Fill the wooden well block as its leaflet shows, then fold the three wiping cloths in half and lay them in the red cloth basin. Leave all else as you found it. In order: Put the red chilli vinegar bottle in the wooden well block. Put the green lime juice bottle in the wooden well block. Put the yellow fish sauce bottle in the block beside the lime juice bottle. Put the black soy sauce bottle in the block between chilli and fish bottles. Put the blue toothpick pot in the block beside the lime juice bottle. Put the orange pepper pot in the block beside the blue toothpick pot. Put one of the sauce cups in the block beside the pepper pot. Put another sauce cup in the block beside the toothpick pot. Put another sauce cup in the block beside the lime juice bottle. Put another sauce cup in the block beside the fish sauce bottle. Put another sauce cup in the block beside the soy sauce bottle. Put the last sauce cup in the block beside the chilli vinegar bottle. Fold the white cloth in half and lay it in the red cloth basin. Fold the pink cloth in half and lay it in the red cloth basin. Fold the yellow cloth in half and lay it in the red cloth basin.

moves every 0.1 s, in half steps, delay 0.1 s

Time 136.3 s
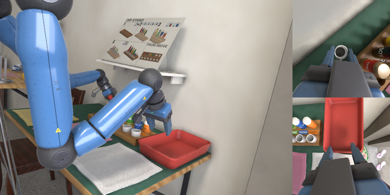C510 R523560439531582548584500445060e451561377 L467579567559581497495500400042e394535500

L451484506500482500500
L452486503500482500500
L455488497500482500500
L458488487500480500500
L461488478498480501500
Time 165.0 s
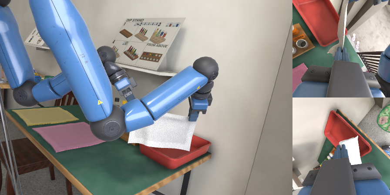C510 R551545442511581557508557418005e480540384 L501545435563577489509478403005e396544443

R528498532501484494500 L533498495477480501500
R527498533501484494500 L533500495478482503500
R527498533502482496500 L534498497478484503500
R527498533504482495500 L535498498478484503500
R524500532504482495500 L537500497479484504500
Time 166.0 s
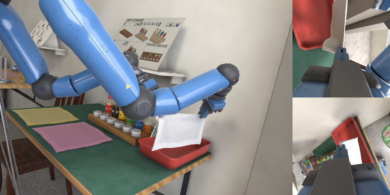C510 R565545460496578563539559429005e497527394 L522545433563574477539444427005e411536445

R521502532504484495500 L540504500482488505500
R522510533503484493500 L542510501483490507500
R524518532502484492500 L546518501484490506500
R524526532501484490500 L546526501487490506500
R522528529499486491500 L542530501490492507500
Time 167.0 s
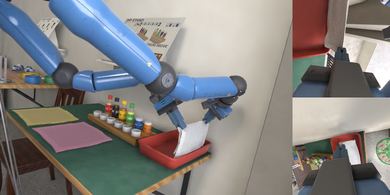C510 R576554474488578561561554442005e510508403 L542554434561574471556435449005e427522447

hold
L498500497
hold
hold
hold
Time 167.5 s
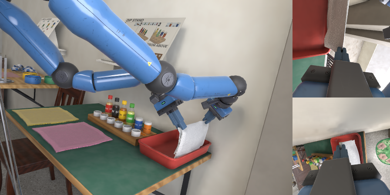C510 R576554474489578561562554442005e510507403 L542554434561574471556435449005e427522447

hold
hold
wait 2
R498508501 L498508497501502502500
R499518503 L495516496501504502500
R498526504 L493524497502504503500
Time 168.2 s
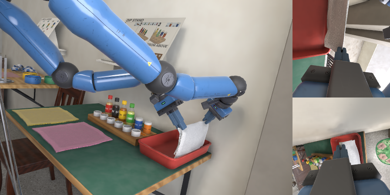C510 R576554474489578561562554442005e510507403 L542555434560574472556435449005e428522447

R494530506 L491532501505502504500
R491532511501500497500 L487532506505502504500
R487528513 L482530509504502507500
R483524518501500497500 L478528514504502507500
R480524520501502497500 L477526515504502507500
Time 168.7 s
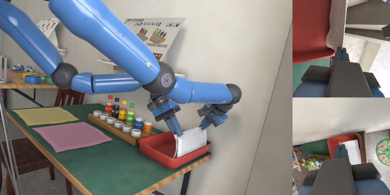C510 R574562476489579561562553443005e509508404 L540562436557577473558439446005e427523447

R480524520501502497500 L475526517506502508500
R482524519 L477526515506502508500
R480524520501500497500 L477526515506502508500
R480522520 L475526517506502508500
R482522519501502497500 L475526517506502508500
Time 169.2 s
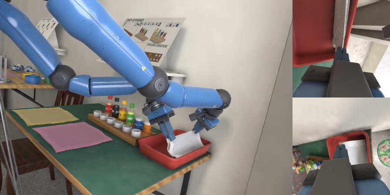C510 R568570481490579560563552442005e505512407 L535569441552582477561445443005e424526448

R480524520502502496500 L477526515506504508500
R480522520502502496500 L477526515506504508500
R482522519501502497500 L475526517504502509500
R480522520501502497500 L475526517504502509500
R480524520 L475528517506502508500
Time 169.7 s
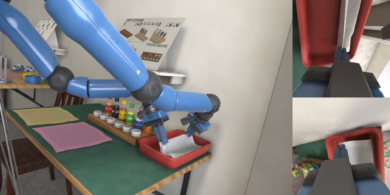C510 R563576486492579560563551441005e501516408 L529576446546586480564452440005e422527450

R482524519501500497500 L475528517506502508500
R482522519501500497500 L477524515506504508500
R483520518501502497500 L478522514503504508500
R486516514501502497500 L482520512503502508500
R489512512 L486516507
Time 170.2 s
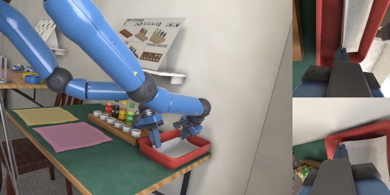C510 R557583491494580560564549441005e498517411 L524583451541590483566458438005e420529451

R494508509 L488510503502502503500
R498502504
hold
hold
hold
R501498502500502500519 L496502498499502503519
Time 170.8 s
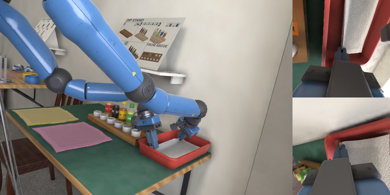C510 R556585493494580560564549441005e497518411 L522585453539591484567460437005e420529451

hold
hold
R501498502502500499500
hold
hold
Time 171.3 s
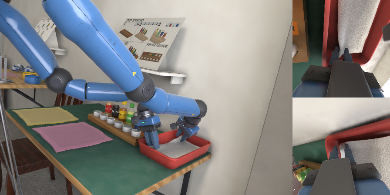C510 R556584493495580560564549441024e497518412 L521585453538591484567461437024e420529451

hold
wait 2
R501492497499500498503 L500490500501500497500
R499482496 L500478500499498496503
R497470495498502501500 L499466498499498496500
R496460493 L495458496499500496500
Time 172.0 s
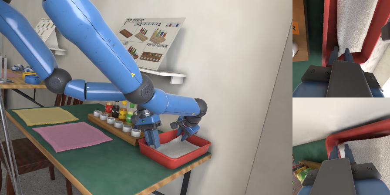C510 R556583493495580560564548441024e496519411 L521583453539591484567460437024e419530451

R494458487500504500500 L490458492501502494500
R492460481501506502500 L483462489503504493500
R489462476501506504500 L478462486504506492500
R488464474499506503500 L477464484504506492500
R489470476499506503500 L481470486504504495500
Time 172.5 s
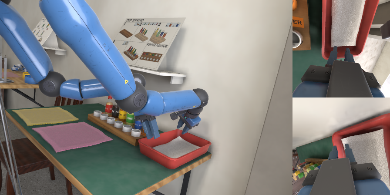C510 R554572488497580560561549438026e491526406 L518572450544588484563457435027e414534450

R492476481499506503500 L484476491504504495500
R496482486499504503500 L490482492
R496488491501502502500 L493490493502502499500
L498492497
hold
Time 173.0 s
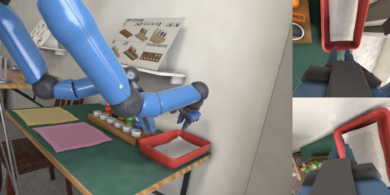C510 R552566484498580560557550435026e488529403 L514566448547587486559457432027e410537448

R500498500
hold
R501500502500500500496 L500502500500500500496
R505506504 L506506501499498503500
R509512506499498498488 L512512504501498504488
R515520512499494498500 L521520506500498507500
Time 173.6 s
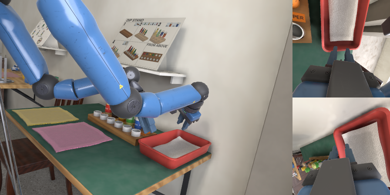C510 R552566484498580560557550435022e489529403 L515566448547587486559457432027e411536448

R518526517501494497494 L528528506499496510484
R521528517501494497500 L532528508499494510500
R520528516501494497494 L529530507499494510492
R518528512501494497500 L526530507499496510500
R516530509501494497500 L523530506499496510500
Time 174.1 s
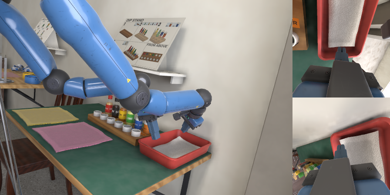C510 R557573488496580560561549438000e494523407 L522574450539591487566462435000e420529449

R512532507 L515534504
R505536504 L507538503
R501534502 L503536501500500500500
R498526501 L500528500
R499518498 L499520498
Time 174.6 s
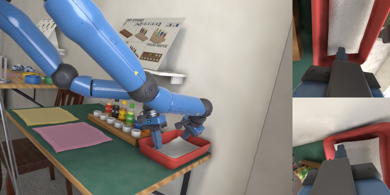C510 R560583490495580560564549440000e499516410 L526584451535593487569466436000e426524450

R500512500 L499514498
R500506500 L500508500
hold
hold
L499502498
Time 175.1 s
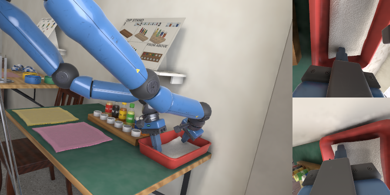C510 R560586490495580560564549440000e500515411 L526587451535593487568465436000e426523450

R500502500 L500504500
R497502502 L497504502
R493500504 L493502504
R492500506 L493502507
R493500507 L491502508
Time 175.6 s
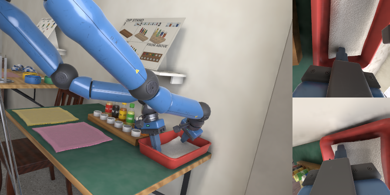C510 R559586490496580560564549440000e499515411 L525587451535593487568465436000e426524450

R493502507 L491502508
R494500506 L493502507
R498500504
hold
L498502501
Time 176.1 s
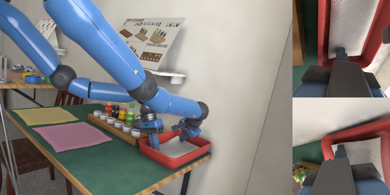C510 R558586491496580560564549440000e498516412 L524587452535593487568465436000e424525451

hold
R498498501 L498500501
R501484502 L497482499499500498500
R500466500 L495462496497500495500
R495446489498502501500 L488442489498502489500
R485436474498506501512 L476434482498504487512
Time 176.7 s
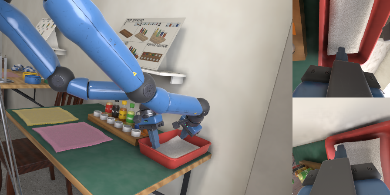C510 R558581491495580560563549440000e497518411 L523582452538592486567463436000e422527451

R477436458499512503500 L460436476503508486500
R470444448499516506524 L449444474509512484524
R469456446497518507500 L446454476513514487500
R470466451496520508530 L446464483512516489536
R471480459497520509500 L446480495514520493500
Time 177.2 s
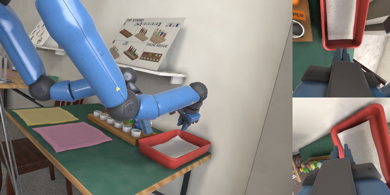C510 R551566479501581558553549431027e487531401 L511566446548587488555459427016e408538447

R470492465495520511514 L446492505518522498525
R469498468495520511500 L445498510519522499500
R467500469495520511512 L446498512521522498512
R466500467497520509500 L447498511522524500500
R465498466497520509500 L447498511520526501500
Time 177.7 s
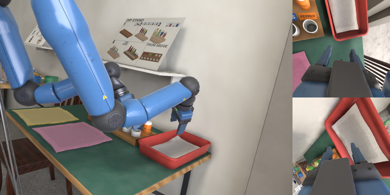C510 R542564469504584554533550420061e478539395 L495564448549587493537472411060e395544446

R465498466495520511500 L448500513520526501500
R463500467495520511500 L451500513522526500500
R462500465497520509500 L454498514522526500500
R461498463497522509500 L454498514521526503500
R460498464497522509500 L454500514521526503500
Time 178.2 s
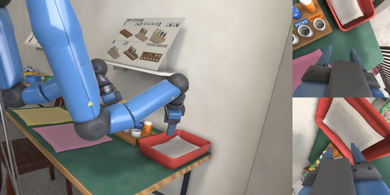C510 R532563459507586550512549414061e469544389 L481564451547588498513491401060e384548445

R458500466497522509500 L456500513521526503500
R458500466497522509500 L458498513521526503500
R455498465498522508500 L458498513521526503500
R452500467498520508500 L458500516521526503500
R448502472496520508500 L456502520519524504500
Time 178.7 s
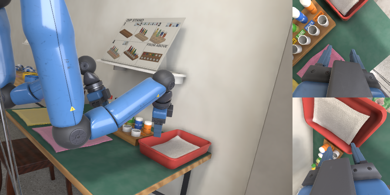C510 R520563450510588546489547413061e458548382 L469563455546589505487512401060e374550445

R441508484494520509500 L448506527516522506500
R433512497495518511500 L441512537514520510500
R425516507495516511500 L437516542512518511500
R423518510495516511500 L436518545511516512500
R420520510495518511500 L434518546511516512500
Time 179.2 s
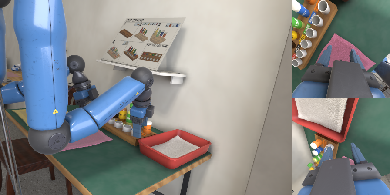C510 R502566447510591540469541414061e446550375 L454566464540591508466523409060e363550444

R420518510493518512500 L434518546511516512500
R421518512493518512500 L435518543511516512500
R420518513495518511500 L436520545511516512500
R418520511494518509500 L436518545511516512500
R418518511494518509500 L438518544509516513500
